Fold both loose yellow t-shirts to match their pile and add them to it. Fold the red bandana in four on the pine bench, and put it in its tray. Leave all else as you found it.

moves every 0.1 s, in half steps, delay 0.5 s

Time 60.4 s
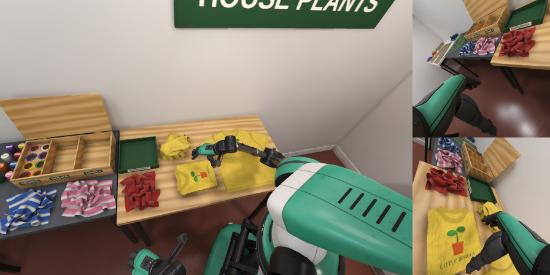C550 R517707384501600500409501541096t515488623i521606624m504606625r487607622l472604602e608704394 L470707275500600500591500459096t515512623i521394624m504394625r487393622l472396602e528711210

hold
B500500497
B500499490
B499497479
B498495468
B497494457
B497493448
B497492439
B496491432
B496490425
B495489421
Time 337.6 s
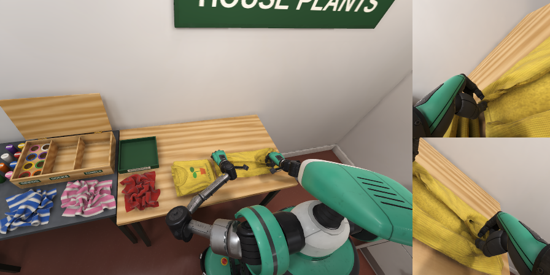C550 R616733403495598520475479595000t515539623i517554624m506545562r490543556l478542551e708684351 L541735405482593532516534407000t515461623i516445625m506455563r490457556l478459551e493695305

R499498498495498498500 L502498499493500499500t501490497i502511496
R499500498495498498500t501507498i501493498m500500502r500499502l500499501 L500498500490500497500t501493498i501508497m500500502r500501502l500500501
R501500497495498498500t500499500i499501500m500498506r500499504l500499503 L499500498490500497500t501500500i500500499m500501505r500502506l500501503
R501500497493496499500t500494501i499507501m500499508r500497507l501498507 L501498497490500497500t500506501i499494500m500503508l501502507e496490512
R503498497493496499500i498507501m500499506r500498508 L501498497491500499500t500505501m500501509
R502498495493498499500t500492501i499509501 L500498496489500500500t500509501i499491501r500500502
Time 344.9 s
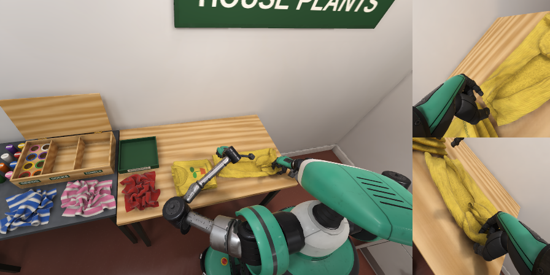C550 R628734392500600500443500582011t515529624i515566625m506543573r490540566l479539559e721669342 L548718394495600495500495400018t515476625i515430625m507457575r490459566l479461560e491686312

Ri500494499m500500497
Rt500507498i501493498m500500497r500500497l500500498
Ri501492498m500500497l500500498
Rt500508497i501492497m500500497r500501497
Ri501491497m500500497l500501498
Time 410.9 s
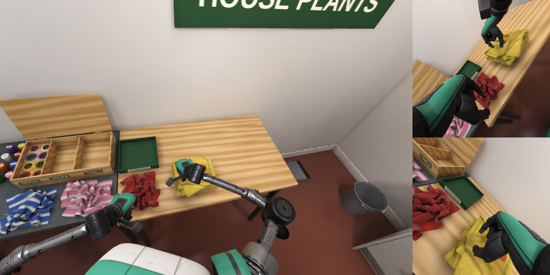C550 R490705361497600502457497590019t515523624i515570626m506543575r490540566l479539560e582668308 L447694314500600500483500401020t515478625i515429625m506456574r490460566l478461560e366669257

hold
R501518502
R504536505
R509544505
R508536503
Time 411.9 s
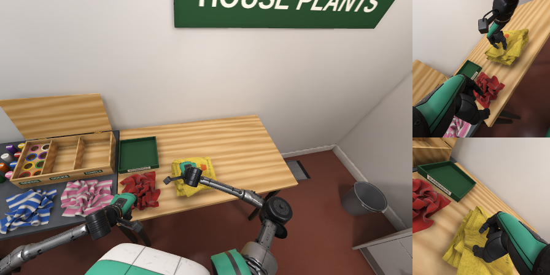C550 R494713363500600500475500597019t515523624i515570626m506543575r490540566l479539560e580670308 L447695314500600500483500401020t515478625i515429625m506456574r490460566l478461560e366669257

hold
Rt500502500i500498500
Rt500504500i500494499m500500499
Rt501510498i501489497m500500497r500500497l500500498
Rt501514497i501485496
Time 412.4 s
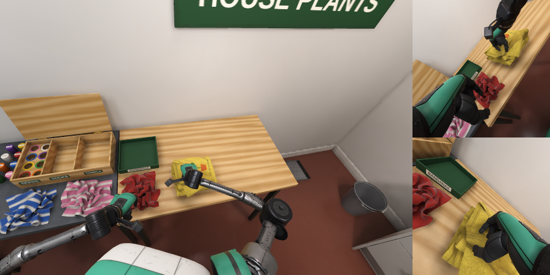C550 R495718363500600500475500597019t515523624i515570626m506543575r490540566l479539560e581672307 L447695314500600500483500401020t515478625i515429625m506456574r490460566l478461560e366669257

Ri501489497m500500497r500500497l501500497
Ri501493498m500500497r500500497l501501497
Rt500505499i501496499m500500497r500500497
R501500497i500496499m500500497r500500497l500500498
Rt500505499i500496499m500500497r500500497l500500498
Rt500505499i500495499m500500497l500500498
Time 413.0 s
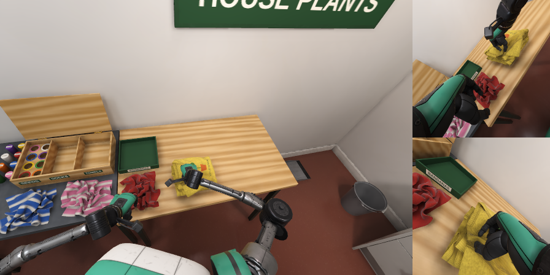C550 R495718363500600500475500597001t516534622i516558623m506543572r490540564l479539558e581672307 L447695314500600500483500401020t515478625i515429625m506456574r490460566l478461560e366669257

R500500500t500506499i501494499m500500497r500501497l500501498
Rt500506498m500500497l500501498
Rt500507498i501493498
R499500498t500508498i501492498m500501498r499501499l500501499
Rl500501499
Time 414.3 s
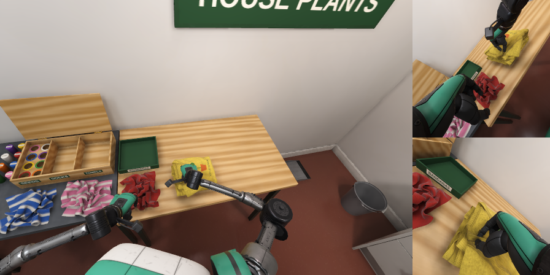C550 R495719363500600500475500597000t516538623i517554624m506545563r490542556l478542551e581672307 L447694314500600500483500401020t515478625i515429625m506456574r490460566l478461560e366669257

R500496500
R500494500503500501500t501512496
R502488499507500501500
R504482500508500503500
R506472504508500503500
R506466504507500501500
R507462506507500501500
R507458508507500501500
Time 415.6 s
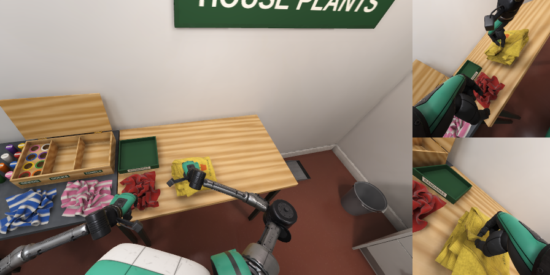C550 R496710364498600508475492596000t516538624i516554624m506545562r490543556l478542551e584670306 L447695314500600500483500401020t515478625i515429625m506456574r490460566l478461560e366669257

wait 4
R500498500502500499500
R501490504504502500500
R504482509510504503500
R507476512512506504500
R507476512512506504500
R507476512512506502500
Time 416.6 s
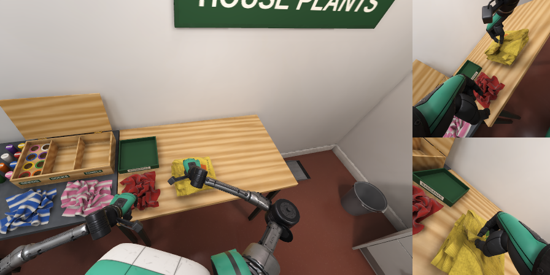C550 R497707365497599510475490596000t516538624i516554624m506545562r490543556l478542551e585668305 L447694314500600500483500401020t515478625i515429625m506456574r490460566l478461560e366669257

R506476515512506502500
R506478515513506501500
R505478513514506503500
R507480512512506504500
R507480512512506502500
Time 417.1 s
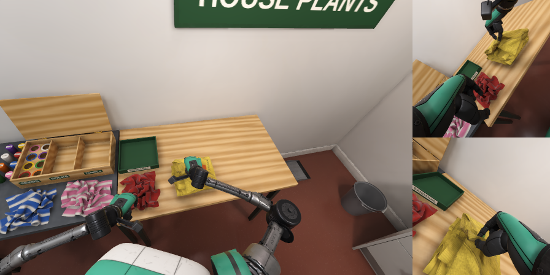C550 R498703368496598517479482596000t516538624i516554624m506545562r490543556l478542551e586667305 L447694314500600500483500401020t515478625i515429625m506456574r490460566l478461560e366669257

R505480513512506502500
R505480513513506501500
R505482513513508501500
R505482513513508501500
R505482513512506502500
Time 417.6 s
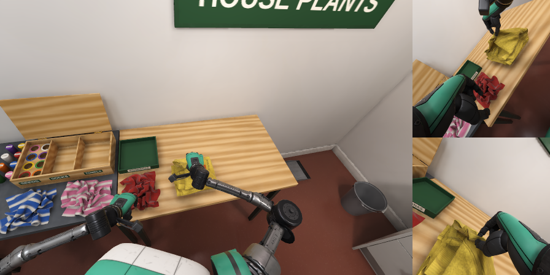C550 R500697372495596528484471594000t516538624i516554624m506545562r490543556l478542551e586667304 L447695314500600500483500401020t515478625i515429625m506456574r490460566l478461560e366669257

R507484512512504502500
R506490509507504501500
hold
hold
hold
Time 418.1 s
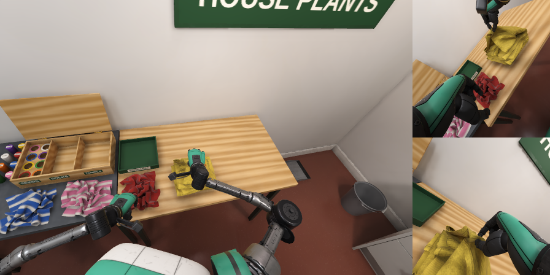C550 R501692375496592539490461592000t515538624i516554625m506545562r490543556l478542551e586667305 L447694314500600500483500401020t515478625i515429625m506456574r490460566l478461560e366669257

hold
hold
hold
hold
hold
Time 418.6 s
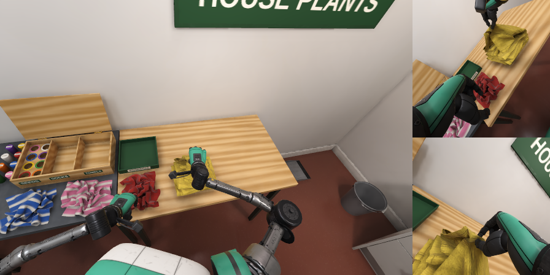C550 R502690377496590544493456590000t515538624i516554625m506545562r490543556l478542551e586667304 L447694314500600500483500401020t515478625i515429625m506456574r490460566l478461560e366669257

hold
R501498504504506499500
R506498509506512500500
R508498514508514499500
R509498518509514501500
R512498519508514499500
R513498521508516499500
R513498521508516499500
R513498521508516499500
R512498519508514499500e489498509
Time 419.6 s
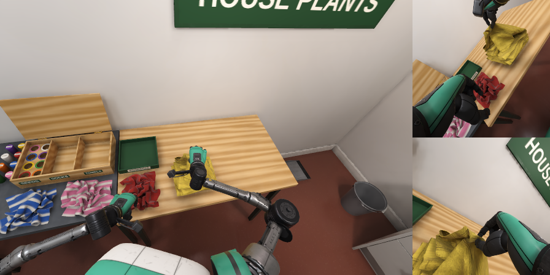C550 R503690380500588548499452588000t515538624i516554625m506545562r490543556l478542551e584668306 L446695314500600500483500401020t515478625i515429625m506456574r490460566l478461560e366669257

R512496519510514498500
R510496515511514500500
R507498512509514501500
R503498507504510500500
hold
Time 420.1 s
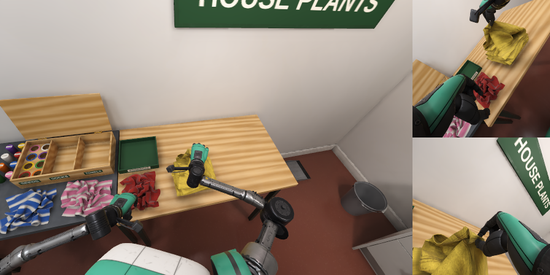C550 R507689385508584553510446584000t515538623i516554625m506545562r490543556l478542551e581670308 L447695314500600500483500401020t515478625i515429625m506456574r490460566l478461560e366669257

hold
hold
hold
hold
hold
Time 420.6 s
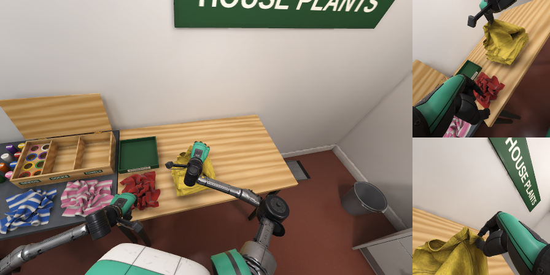C550 R509689389513581557519441579000t515538623i516554625m506545562r490543556l478542551e578671310 L446695314500600500483500401020t515478625i515429625m506456574r490460566l478461560e366669257

hold
hold
hold
hold
R500500500
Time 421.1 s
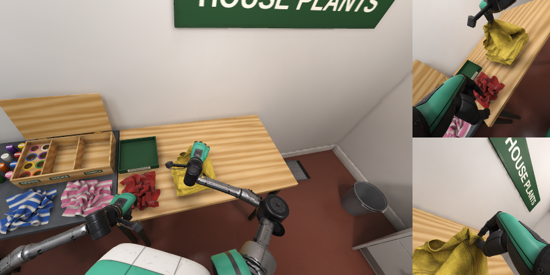C550 R509689389514581557519441579000t515538623i516554625m506545562r490543556l478542551e578671310 L447695314500600500483500401020t515478625i515429625m506456574r490460566l478461560e366669257

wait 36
R497510497500496500500
R492520497498492501500
R490524496498490501500
R490522496498490501500
R489522494497490499500
R488522492496490500500
R486520493496490501500
R486518493498490501500
R487516488498488501500
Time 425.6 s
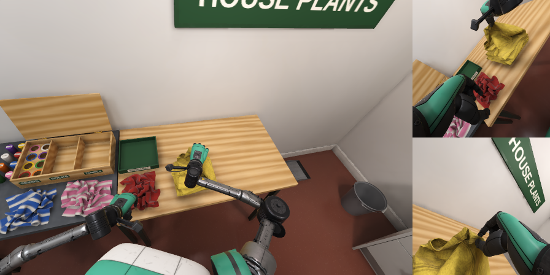C550 R507692388510581557515442580000t515538623i516554625m506545562r490543556l478542551e579672309 L447694314500600500483500401020t515478625i515429625m506456574r490460566l478461560e366669257

R485516484498488501500
R486514482498488501500
R487512477497488499500
R488512475497488499500
R489512472497488499500
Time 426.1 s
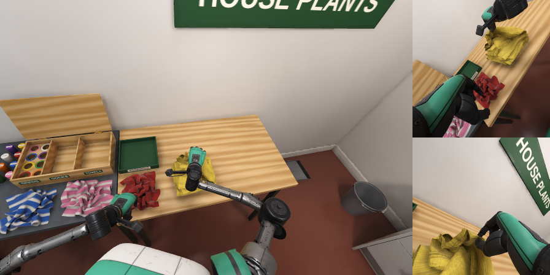C550 R504698386505583556508444582000t515538623i516554625m506545562r490543556l478542551e580673308 L447694314500600500483500401020t515478625i515429625m506456574r490460566l478461560e366669257

R489512472498488501500
R489512472498486501500
R489512472498486501500
R489514472498488501500e511494491
R491514471498490501500
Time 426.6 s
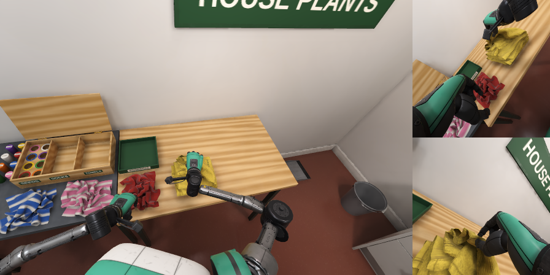C550 R500701381500584554499446584000t515538623i516554625m506545562r490543556l478542551e582673306 L447694314500600500483500401020t515478625i515429625m506456574r490460566l478461560e366669257

R491512473500488500500
R491514473500488500500
R494512474500488500500
R495508483
hold
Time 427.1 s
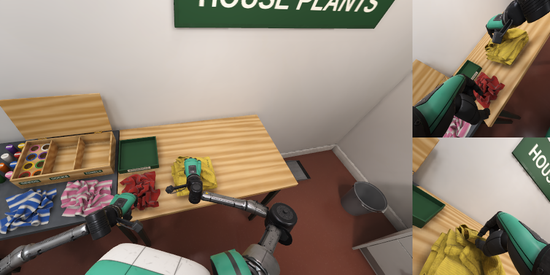C550 R497705374493585553490447584000t515538624i516554625m506545562r490543556l478542551e585673303 L447694314500600500483500401020t515478625i515429625m506456574r490460566l478461560e366669257

hold
R500500500
hold
hold
hold
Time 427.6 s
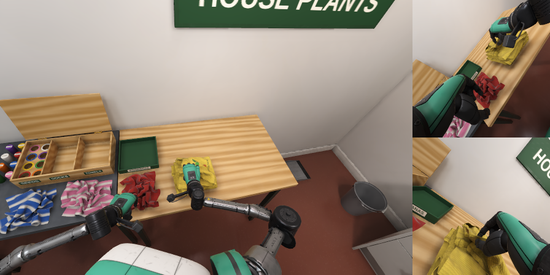C550 R495707368489585552483447583000t516538624i516554625m506545562r490543556l478542551e588673301 L447694314500600500483500401020t515478625i515429625m506456574r490460566l478461560e366669256

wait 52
R499502492502496499500
R496506484502494499500
R496508480503492501500
R494508481503492501500
R497510482503492501500
R495510483503494501500
R497510482503494501500
R497510482502492499500
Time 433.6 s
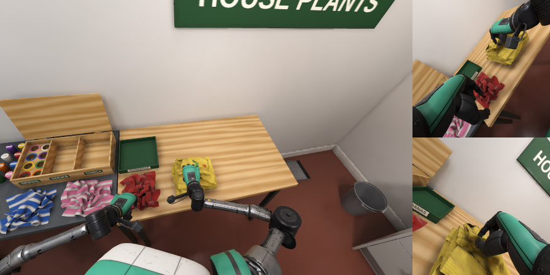C550 R495708367488584552481446582000t516538624i516554625m506545562r490543556l478542551e588673300 L447695314500600500483500401020t515478625i515429625m506456574r490460566l478461560e366669256

R500512483502492499500
R498510484503492501500
R499512481503492503500
R500512483503490501500
R500512483503490501500
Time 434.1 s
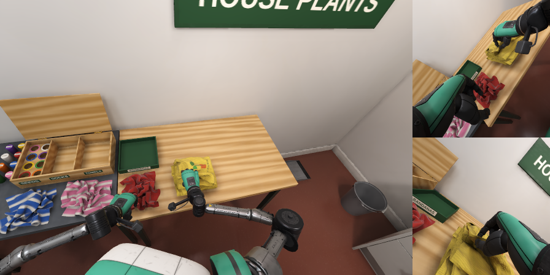C550 R493710362484583554477444580000t516538624i516554625m506545562r490543556l478542551e590674298 L447695314500600500483500401020t515478625i515429625m506456574r490460566l478461560e366669256

R500512485503492501500
R500508489
R500502496
hold
hold
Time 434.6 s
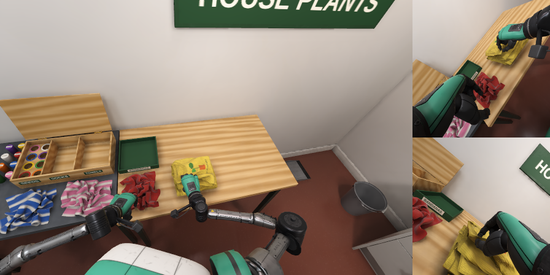C550 R493713358480582554471442576000t516538624i516555625m506545562r490543556l478542551e593673295 L447695314500600500483500401020t515478625i515429625m506456574r490460566l478461560e366669256

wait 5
R500502500m500500501
R499504498497500499500t500506498i501494498m500499504r500499502l501499502
R501506497t500498500i500503500m500497506r500498506l501498505
R500504496497500499500t499495501i499506501m500499509r500498506l501498507
R502504495496500500500t499490501i498511501l500499506
R501502493495500498500t499494501i499506501m500500505r500500502
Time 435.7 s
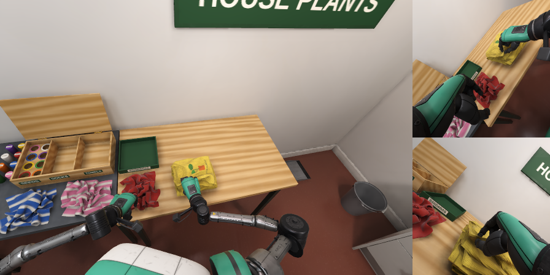C550 R493715356477581554469441575000t516538624i516555625m506545562r490543556l478542551e594673293 L447694314500600500483500401020t515478625i515429625m506456574r490460566l478461560e366669256

R501500493t500492500i499507500m500500502r500500502l500500502
R501500493497500497500t500494500i500505500m500500502r500500502
R503500492492500497500r500500502
R503496492487500494500r500500502
R503496490485500495500
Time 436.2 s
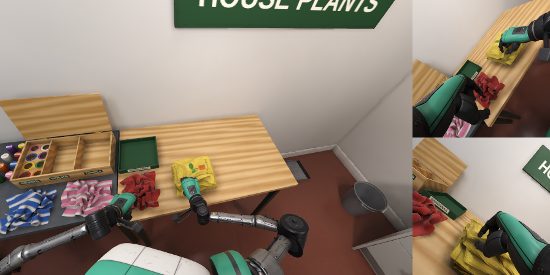C550 R493716355478582552468443576003t515534624i516560625m507543571r490541562l479539557e594673293 L447694314500600500483500401020t515478625i515429625m506456574r490460566l478461560e366669256

R504496488484500493500r500499501
R505496485486500493500r500499501
R505494485486500493500
R503494486485500495500
R503492486484500493500
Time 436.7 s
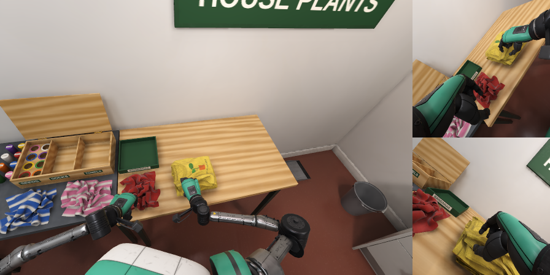C550 R494716353480586547467449579016t515525624i515568626m507544574r490541565l479539559e594672293 L447694314500600500483500401020t515478625i515429625m506456574r490460566l478461560e366669256

R503488486484498493500
R500484485484494493500e500480506
R498478484484492493500
R494474485486492493500
R489470489486494493500
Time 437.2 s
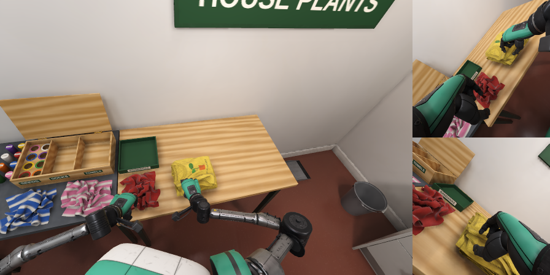C550 R495716349485592536464461585016t515525624i515568626m507544574r490540566l479539559e594670294 L447694314500600500483500401020t515478625i515429625m506456574r490460566l478461560e366669256

R487472490486494493500i500501500
R484476493486492493500
R481480495489488494500t501499500
R476480494491486495500i500501500
R472480494491486495500
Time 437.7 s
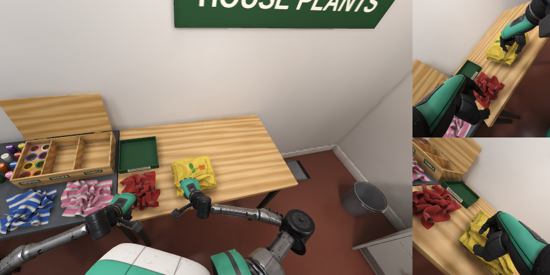C550 R495712345490597523459475588016t515525624i515568626m507544574r490540566l479539559e594666295 L447695314500600500483500401020t515478625i515429625m506456574r490460566l478461560e366669257

R467480494491488495500t500499500
R462480492491488495500i500501500
R460482492493488494500
R458482491493488494500t500499500i500502500
R453484491491486495500e456494535
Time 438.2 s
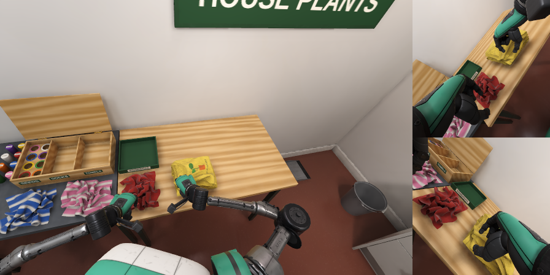C550 R490706343494599512450487586017t515524624i515569626m507544574r490540566l479539559e590665301 L447695314500600500483500401020t515478625i515429625m506456574r490460566l478461560e366669257

R453486491491488495500e455492533
R469490493495492498500
R488496496
hold
hold
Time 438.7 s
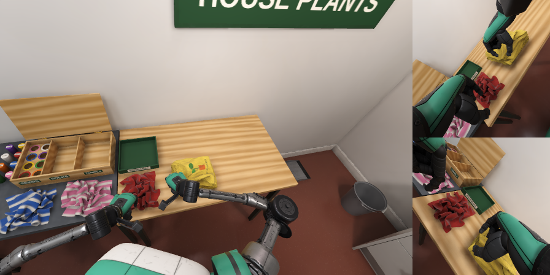C550 R481701341498600504441496580019t515523624i515570626m507544574r490540566l479539559e581665309 L447695314500600500483500401020t515478625i515429625m506456574r490460566l478461560e366669257

hold
hold
R494510496500494500500i500499500 L485516506500502500500t500499500i500501500
R490522491500488500500t500501500 L471530509t500498500
R487530490500486500500 L464540512500502500500t500499500
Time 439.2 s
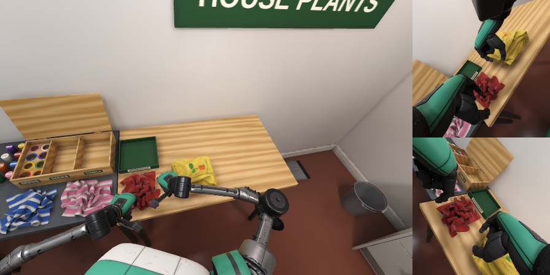C550 R475699339500600500436500577020t515523624i515571626m507544574r490540566l479539559e575664313 L446695314500600500483500401020t515478625i515429625m506456574r490460566l478461560e366669257

R487530490500486500500t500502500i500498500 L466538512500504500500t500499500
R488530492500486500500t500501500i500499500 L468538513i500501500
R490528491500484500500t500501500i500498500 L470536512500504500500t500499500
R491528493500484500500 L472536511i500502500
R491530493500486500500i500498500 L472536511500504500500t500499500
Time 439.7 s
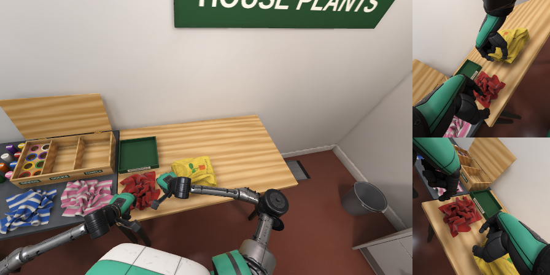C550 R474702338500600500433500574019t515523624i515571626m507544574r490540566l479539559e575665313 L444697315500600500482500402019t515477625i515429625m506456574r490460566l478461560e365670253

R491530495500486500500i500499500 L476534510
R491528493501486502500 L478534509501502502500
R493528494501488502500 L480534510501502502500
R493528494500490500500i499500500 L482534509
R494528496500492500500 L482530509
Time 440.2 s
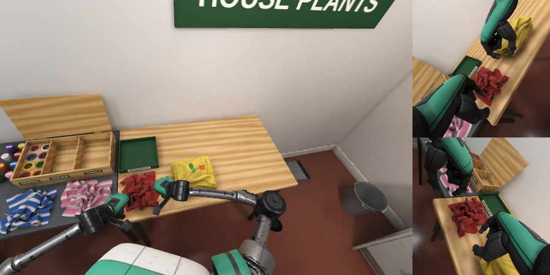C550 R471709336500600500424500565017t515525624i516569626m507544574r490540566l479539559e575668313 L436707318500600500479500402018t515476625i515430625m506456574r490460566l478461560e362671245

R494528496500492500500 L483530507
R494526496500492500500 L484530509
R493526494500492500500 L486530508
R494528496500492500500 L486530508
R495528498500492500500e496504501 L488530507
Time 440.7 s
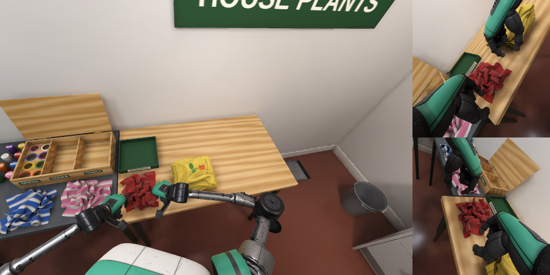C550 R469717335500600500417500556016t515525624i516568626m507544574r490540566l479539559e574671312 L431716321500600500477500403017t515475625i515431625m506456574r490460566l478461560e361673241

R495526498500492500500 L490528506
R497524497502494499500 L491526504
R499516498 L494516502
R500506500500498500500
R500500500
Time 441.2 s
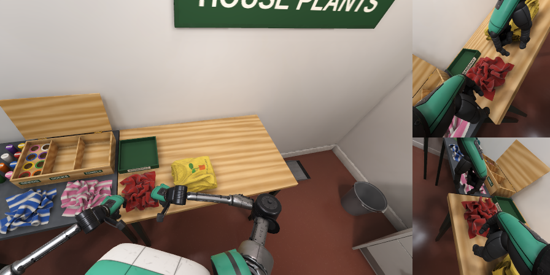C550 R467724334500600500413500550017t515525624i515568626m507544574r490540566l479539559e573674312 L427724323500600500477500403017t515475625i515431625m506456574r490460566l478461560e361674239

hold
hold
R497508497500494500500 L501508502
R493518494500488500500 L501518504
R493524492500486500500 L502522506
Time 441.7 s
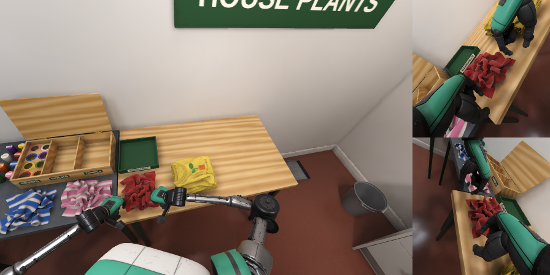C550 R466729333500600500411500546017t515525624i515568626m507544574r490540566l479539559e572675312 L425729324500600500477500403017t515475625i515431625m506456574r490460566l478461560e361676238

R493522494501486502500 L504520505e502502506
R492518497501486502500 L505516507
R493516499500486500500 L503514507
R495514498500486500500 L503514507
R496512500500486500500 L503512507
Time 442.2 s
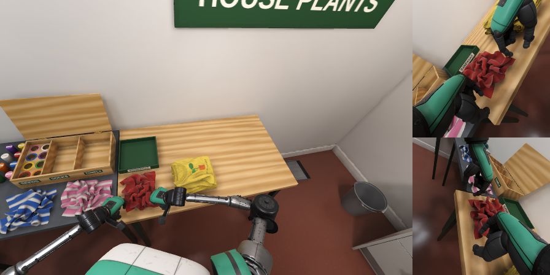C550 R466731333500600500409500541017t515525624i515568626m507544574r490540566l479539559e572676312 L425731325500600500477500403017t515475625i515431625m506456574r490460566l478461560e361676238

R493508505500490500500 L506508510
R491506510 L507506512
R491504514 L505504513
R493504516 L504504511
R496504512 L503506507
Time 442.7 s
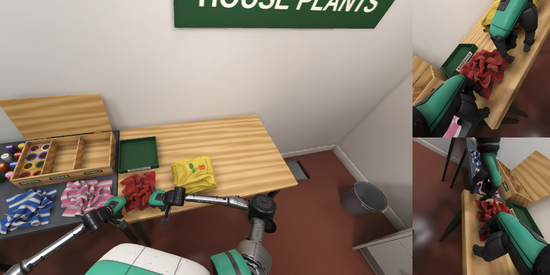C550 R464736332500600500404500529017t515525624i515568626m507544574r490540566l479539559e570677313 L426735327500600500477500403017t515475625i515431625m506456574r490460566l478461560e362678240

R498506505 L501506504
R500508500 L501506502
R500506500 L503506501
R500504500
hold
